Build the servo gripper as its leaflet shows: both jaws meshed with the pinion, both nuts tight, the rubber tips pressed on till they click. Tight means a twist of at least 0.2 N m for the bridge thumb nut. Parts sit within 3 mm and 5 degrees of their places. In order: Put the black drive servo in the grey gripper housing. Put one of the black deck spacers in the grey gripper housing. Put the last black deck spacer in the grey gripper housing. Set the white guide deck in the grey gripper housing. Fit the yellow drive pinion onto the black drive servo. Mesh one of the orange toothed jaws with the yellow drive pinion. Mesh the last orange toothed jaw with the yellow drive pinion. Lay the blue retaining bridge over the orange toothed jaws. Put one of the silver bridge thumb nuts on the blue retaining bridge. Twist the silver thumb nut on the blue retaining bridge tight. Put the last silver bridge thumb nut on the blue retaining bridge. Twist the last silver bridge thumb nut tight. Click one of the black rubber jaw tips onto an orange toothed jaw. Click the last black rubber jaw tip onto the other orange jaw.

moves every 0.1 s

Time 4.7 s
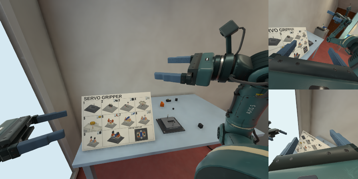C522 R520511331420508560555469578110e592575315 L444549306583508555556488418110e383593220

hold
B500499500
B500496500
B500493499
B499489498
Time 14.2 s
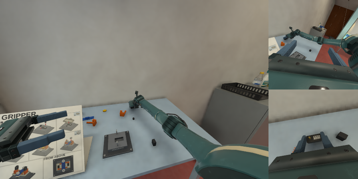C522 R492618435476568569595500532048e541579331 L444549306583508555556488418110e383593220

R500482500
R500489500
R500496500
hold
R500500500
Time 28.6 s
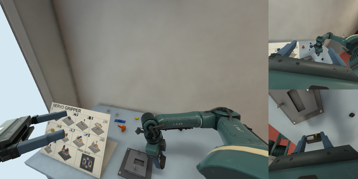C522 R526618317526596488541500591049e587562324 L444549306583508555556488418110e383593220

R492497504504485511500
R492498504504485511500
R492498504503485511500
R492498503502485511500
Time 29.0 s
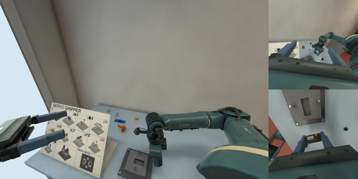C522 R522617319511599498518500598049e591560321 L444549306583508555556488418110e383593220

R492499503501485511500
R492499503501485511500
R492499502500485511500
R493499501499485511500
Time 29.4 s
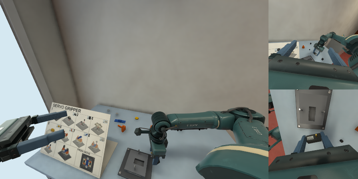C522 R519616320494600500495500600049e597557317 L444549306583508555556488418110e383593220

R493499501499485511500
R493499501498485511500
R493499501497485511500
R493499501497485511500
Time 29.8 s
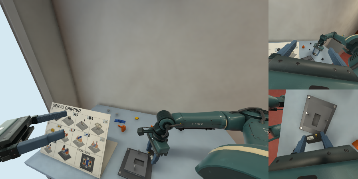C522 R516616321478597494472500596049e601555312 L444549306583508555556488418110e383593220

R493499500497485511500
R493499500496485510500
R494500500495485510500
R494500500494484510500
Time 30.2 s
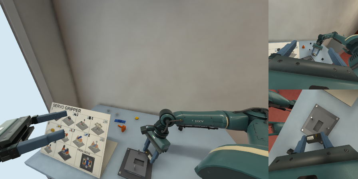C522 R513616321465592481451500587049e603554311 L444549306583508555556488418110e383593220

R494499499494484509500
R493499499494485509500
R494499499493485508500
R495499499492485508500
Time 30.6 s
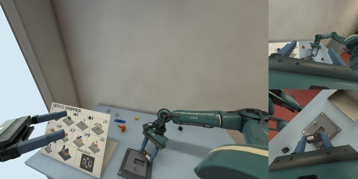C522 R510615320460584463432500573049e600557313 L444549306583508555556488418110e383593220

R495500499492485507500
R495500499492485507500
R495500499492484507500
R495500499491485506500
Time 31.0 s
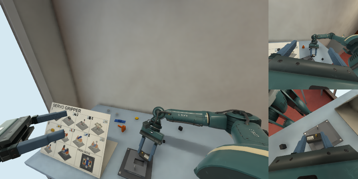C522 R508615320462573443417499555049e594562318 L444549306583508555556488418110e383593220

R496500499491485505500
R496501500491486504500
R495502501492487503500
R495504501493489502500
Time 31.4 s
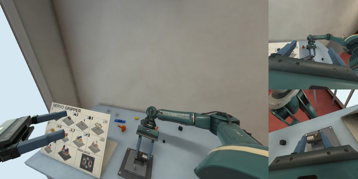C522 R505615320471561426407499536049e585568323 L444549306583508555556488418110e383593220

R494508502495493502500
R492512503497496501500
R493513502
R496512502
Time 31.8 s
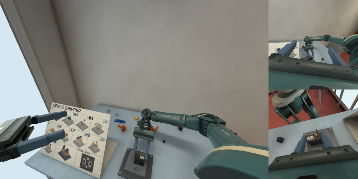C522 R503620321476557421404500529049e578573325 L444549306583508555556488418110e383593220

R498510501
R499507501
hold
hold
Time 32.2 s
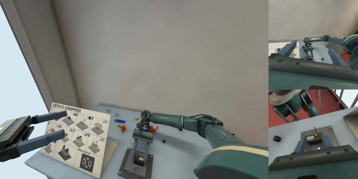C522 R502623321476557421404500529049e577574325 L444549306583508555556488418110e383593220

hold
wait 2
R500502500
R500505499500500501500
R500507499
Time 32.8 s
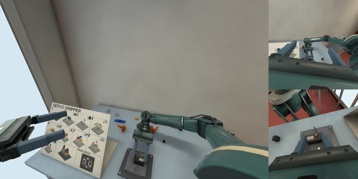C522 R502624321475557421404499529049e577574325 L444549306583508555556488418110e383593220

R500506500
R500506500
R500507500
R500508500
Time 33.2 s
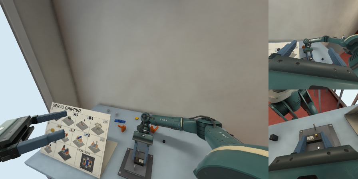C522 R502627321475557421404499529049e576576325 L444549306583508555556488418110e383593220

R500507500
R500504500
hold
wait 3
R500500500500500500510
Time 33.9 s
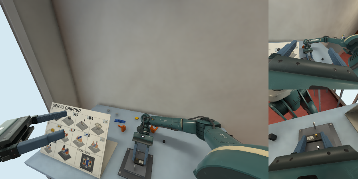C522 R502629321475557421404499529049e575576325 L444549306583508555556488418110e383593220

R500500500500500500507
hold
hold
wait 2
R500488500
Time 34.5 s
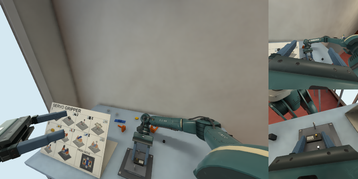C522 R502629321475557421404499529056e575576325 L444549306583508555556488418110e383593220

R501475501500501500500
R507470504500502500500
R514473505500504500497
R517485504501509499500
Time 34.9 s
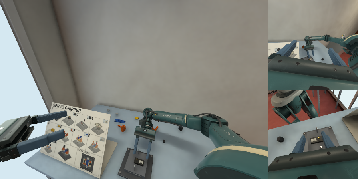C522 R505617323473557423405499532053e581571324 L444549306583508555556488418110e383593220

R518497501501514499500
R518503498502517499500
R516505498502518499497
R515505499502518499500
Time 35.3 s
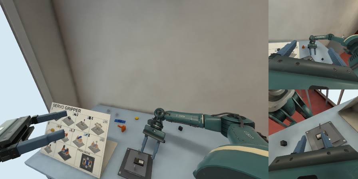C522 R513618322456560433416499554050e595565316 L444549306583508555556488418110e383593220

R515505501501518498500
R516506504501518498500
R517506508502517498496
R518506512502517498500
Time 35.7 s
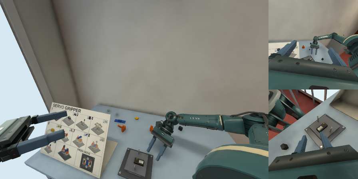C522 R520620324442563449434500575046e605556308 L444549306583508555556488418110e383593220

R518505516501518498500
R519505520501518498500
R520506524501517498496
R521506528501517497500
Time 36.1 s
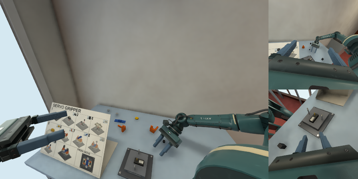C522 R528622333432566467457500590042e609550303 L444549306583508555556488418110e383593220

R521506530501517497500
R521506531500517498500
R520507529500515498497
R519508525500513498500
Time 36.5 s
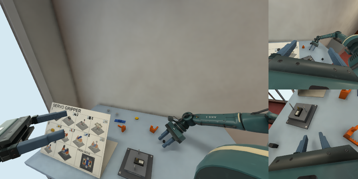C522 R537625346429569485480501598039e610547301 L444549306583508555556488418110e383593220

R517508522501511498500
R514508517501508499500
R512508514500505499500
R509508510500503499500
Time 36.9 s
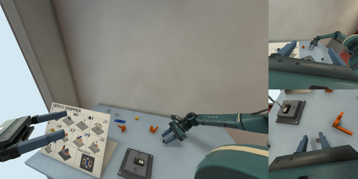C522 R544629354429570494493501600039e610548302 L444549306583508555556488418110e383593220

R507506506500502499500
R504504503500501500500
R502503502
hold
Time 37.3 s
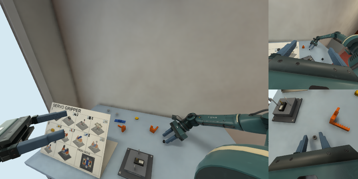C522 R546631356429570496495501600039e609550302 L444549306583508555556488418110e383593220

hold
hold
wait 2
R498506500
R495511501
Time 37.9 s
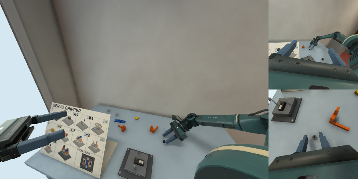C522 R545632357429570496495501600039e609550303 L444549306583508555556488418110e383593220

R495513501
R497511500
R499506499
hold
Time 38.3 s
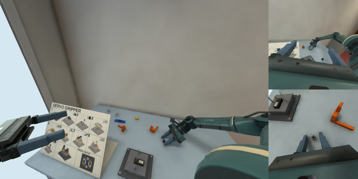C522 R544636357429570496495501600039e608553304 L444549306583508555556488418110e383593220

hold
R500500500500500500461
hold
hold
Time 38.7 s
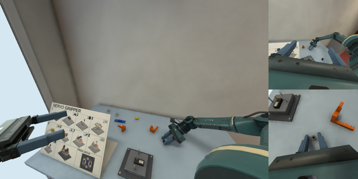C522 R544636356429570496495501600025e608553304 L444549306583508555556488418110e383593220

hold
hold
hold
R500499500
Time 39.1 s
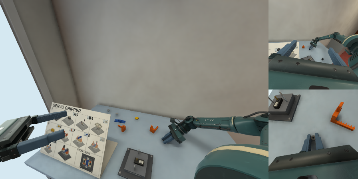C522 R544636356429570496495501600014e608553304 L444549306583508555556488418110e383593220

R500494500
R500488501
R500484501
R500482500
